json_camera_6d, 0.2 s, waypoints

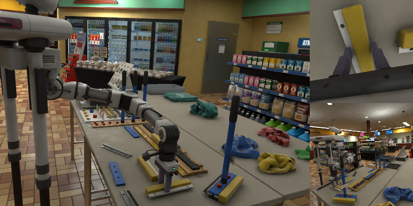R 38 333 991, -7 97 24, -44 -24 87, 40. Base. Camera 583, 6 -97 -24
{"arm": {"position": [0.038, 0.333, 0.991], "rotation": [-0.896, 0.040, -0.442, -0.438, -0.244, 0.865], "gripper": 0.040}, "base": [0.000, 0.000, 0.000]}

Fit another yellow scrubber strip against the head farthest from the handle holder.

{"arm": {"position": [0.038, 0.333, 0.992], "rotation": [-0.896, 0.040, -0.442, -0.438, -0.245, 0.865], "gripper": 0.000}, "base": [0.000, 0.001, 0.001]}
